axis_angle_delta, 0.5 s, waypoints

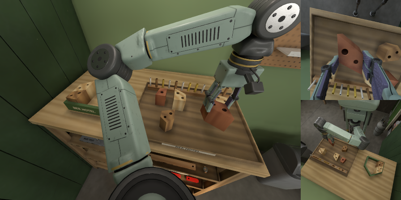R 509 -220 167, -1 -1 -100, 0 100 -1, 55. Base. Head 2 45. Camera 237 2 450, 71 2 -70, 3 -100 0

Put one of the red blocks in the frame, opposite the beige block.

position: 3.6 12.1 2.0; rotation: 0.01 0.01 1.00 44.3; gripper: 4.6
base: 0.0 0.0 0.0
